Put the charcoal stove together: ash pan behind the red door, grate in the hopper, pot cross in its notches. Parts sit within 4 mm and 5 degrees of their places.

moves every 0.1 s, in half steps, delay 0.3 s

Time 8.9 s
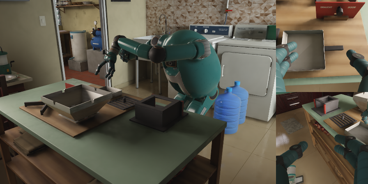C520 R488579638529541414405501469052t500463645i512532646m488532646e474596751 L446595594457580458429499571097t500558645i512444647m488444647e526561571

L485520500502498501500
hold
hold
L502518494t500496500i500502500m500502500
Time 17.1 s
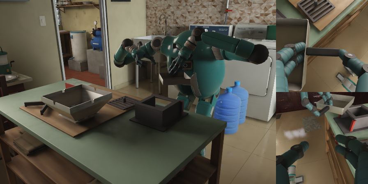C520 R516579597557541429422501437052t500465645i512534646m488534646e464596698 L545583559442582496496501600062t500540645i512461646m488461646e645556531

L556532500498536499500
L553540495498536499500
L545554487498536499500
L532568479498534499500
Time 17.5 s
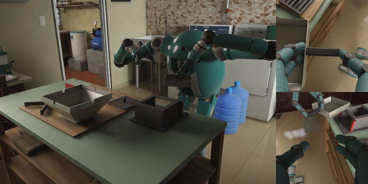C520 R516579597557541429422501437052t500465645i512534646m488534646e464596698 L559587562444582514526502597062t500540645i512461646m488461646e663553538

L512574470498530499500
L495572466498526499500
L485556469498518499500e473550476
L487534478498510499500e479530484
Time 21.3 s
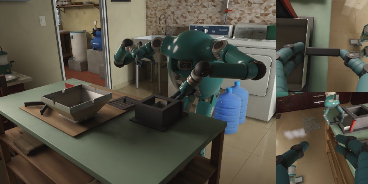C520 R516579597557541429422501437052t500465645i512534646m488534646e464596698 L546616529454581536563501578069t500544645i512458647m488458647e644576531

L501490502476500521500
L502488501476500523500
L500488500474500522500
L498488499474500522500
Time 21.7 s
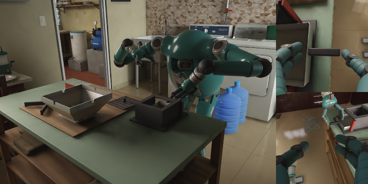C520 R517579597557541429422501437052t500465645i512534646m488534646e464596698 L546614529444579524561521576077t500548645i512454647m488453647e651574533

L497488497473500524500
L497490495476498523500t500499500
L497490495476498523500
L495492497474500522500t500498500
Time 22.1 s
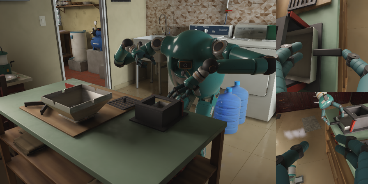C520 R517579597557541429422501437052t500465645i512534646m488534646e464596698 L546611529431572508556545570078t500549645i512454647m488453647e660571536

L495492497474500522500
L492492492478500519500
L489494487481500516500
L488498484486500513500
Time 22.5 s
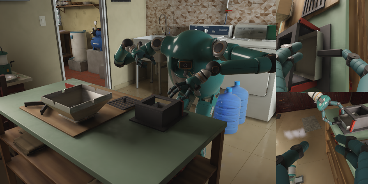C520 R517579597557541429422501437052t500465645i512534646m488534646e464596698 L545609527420560494546567558077t500548645i512454647m488453647e666570538

L489498487492500508500t500499501
L494498492495500503500
L497500497498500501500
hold
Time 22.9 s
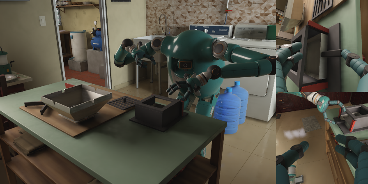C520 R517579597557541429422501437052t500465645i512534646m488534646e464596698 L543607525413548486536580547077t500548645i512454647m488453647e668573539

Lt500499500
R496500499 L500500500t500496499i500504500m500504500
R480504499500506500500 L501498502t500489499i500512500m500512500
R459510500500512500500 L503496503i500512500m500512500
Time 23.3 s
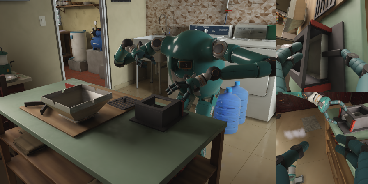C520 R517579597557541429422501437052t500465645i512534646m488534646e464596698 L542607524412546485535582546076t500547646i512454647m488453647e667575539

R436516500498520499500 L503494503t500504500i500512500m500512500
R418520497498528499500 L503494505t500503500
R410520495499532502500 L504496507t500490499i500505499m500505499
R410520495499534502500 L505496505t500474495i500512497m500512497
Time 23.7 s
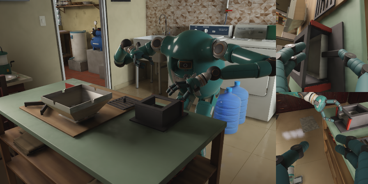C520 R513580597555541428420501440052t500465645i512534646m488534646e464596701 L542607524412546485535582546063t500541645i512461647m488460647e668574540

R414522496498536499500 L505494505t500495500i500504500m500505500
R419522495498536499500 L506492508t500497501m500502501
R421518494498536501500 L506492508t500493500i500505500m500505500
R423518494499536502500 L506494508t500498501i500499501m500499501
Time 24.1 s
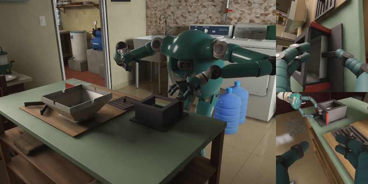C520 R492584595536541416408500461052t500465645i512534646m488534646e467597710 L543606525412546485535582546041t500530644i512472646m488472646e669573540

R425520495499536502500 L506492508
R425520495498536501500 L506488508
R425520493498536499500 L505488505i500499500
R425520493500536500500 L501488502
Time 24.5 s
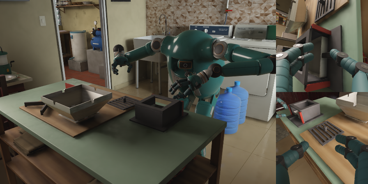C520 R474588594512539409401499487052t500465645i512534646m488534646e469597715 L544604527412546485535582546030t500524644i512476646m488476646e670572541

R426520491499536502500 L500488500501498498500
R424520490498538501500 L498488499
R420522489498538499500 L498488499
R418522489498536499500 L498490499498500499500
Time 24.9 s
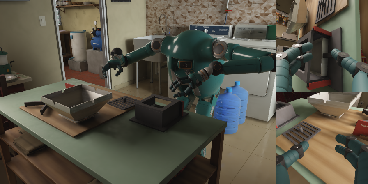C520 R459592593490538408401499510052t500465645i512534646m488534646e470601714 L545602528412546485535582546036t500527646i512474647m488474647e671569541

R415522486499536502500 L498492499
R413526486499534502500 L498494499e501488498
R418526483498532501500 L501494498e498484499
R425526480500528500500 L500494500e502494501
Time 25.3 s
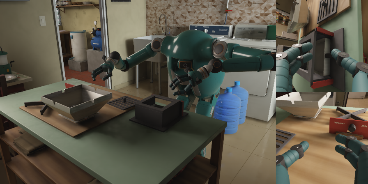C520 R438597590462537415409500541052t500465645i512534646m488534646e472608707 L545599528413547484535582546036t500527646i512474647m488474647e670568541

R445518480499520502500 L500494500
R467518483500512500500 L500500500
R484508492500506500500
hold
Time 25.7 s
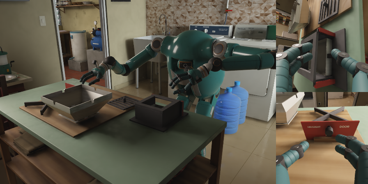C520 R422602587445536425419500559052t500465645i512534646m488534646e473613695 L545597528413547484535582546036t500527646i512474647m488474647e670566540

hold
R502498499
R501498498t500504501i500496501m500496501
R492490490498498501500
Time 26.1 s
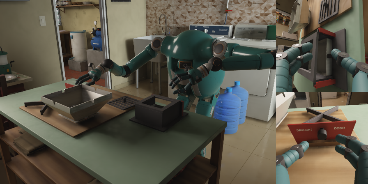C520 R415605584439536429424500565052t500465645i512534646m488534646e474614690 L545597528413547484536582546036t500527646i512474647m488474647e670566540

R485486479t500505500i500495500m500495500
R481496477t500505500i500495500m500495500
R481508477t500506500i500495500m500495500
R484512481t500505500i500495500m500495500
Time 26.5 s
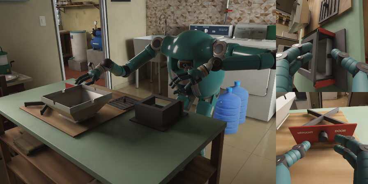C520 R414603583439535429424500565046t500469646i512531647m488531647e473614690 L545597528413547484535582546036t500527646i512474647m488474647e670566540

R488510484t500505500i500495500m500495500
Rt500505500i500495500m500495500
Rt500505500i500495500m500495500
Rt500505500i500495500m500495500
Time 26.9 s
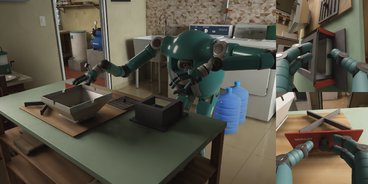C520 R410605578439535429424500565034t500475646i512525647m488525647e473613684 L545597528413547484536582546036t500527646i512474647m488474647e670566540

Rt500505500i500495500m500495500
Rt500505500i500495500m500495500
Rt500505500i500495500m500495500
Rt500505500i500499500m500495500
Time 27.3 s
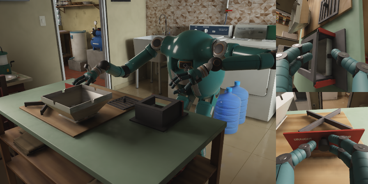C520 R409605577439535429424500565022t500481646i512519647m488519647e473613683 L545597528413547484535582546036t500527646i512474647m488474647e670566540

Rt500502499i500498499m500499499
Rt500513494i500489496m500490496
Rt500524487i500480491m500481491
Rt500531481i500474488m500475488
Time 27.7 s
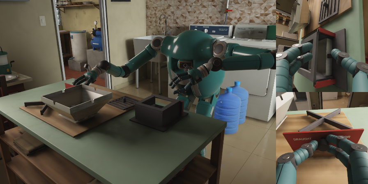C520 R410605577439535429424500565015t500484646i512517647m488516647e473613683 L545597528413547484535582546036t500527646i512474647m488474647e670566540

Rt500530482
Rm500477489
hold
hold
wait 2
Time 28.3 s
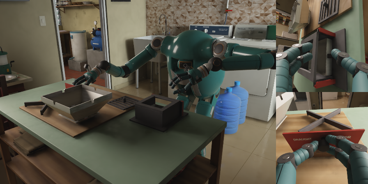C520 R409605577439535429424500565011t500487645i512515646m488514646e473613683 L545597528413547484536582546036t500527646i512474647m488474647e670566540

R499498502
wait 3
R500478500
R500454500
R502430501
R502418501e475458491 L500500500
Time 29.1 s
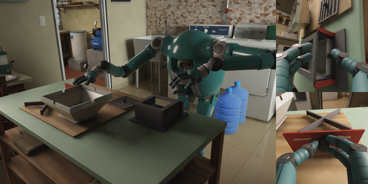C520 R409605577439534429424500565011t500487645i512515646m488514646e473613683 L545597528413547484536582546036t500527646i512474647m488474647e670566540

R500406500e472450487
R500404500e474450481
R501408498e478452480
R500418500e482456481
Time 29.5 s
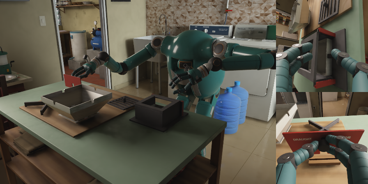C520 R409589577439534429424500565011t500487644i512515646m488514646e469606681 L545597528413547484535582546036t500527646i512474647m488474647e670566540

R500438500e489466487
R500460500
R500478500
hold
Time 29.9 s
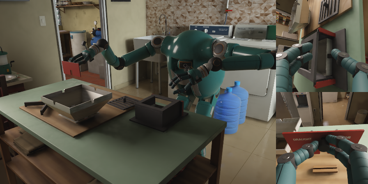C520 R409570578439535429424500565011t500487644i512515646m488514646e464596677 L545597528413547484535582546036t500527646i512474647m488474647e670566540

hold
hold
B500502505
B500509518
B500517535
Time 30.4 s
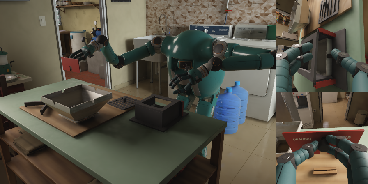C520 R409566578439535429424500565011t500487644i512515646m488514646e463592675 L545597528413547484536582546036t500527646i512474647m488474647e670566540

R506498493499500502500 B500523547
B500523548
B501519539
B501510521
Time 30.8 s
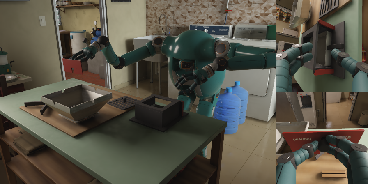C520 R417566566443535425421500561011t500487644i512515646m488514646e465592666 L555597523414547479533582547036t500527646i512474647m488474647e680566542

hold
hold
hold
Rt500528484
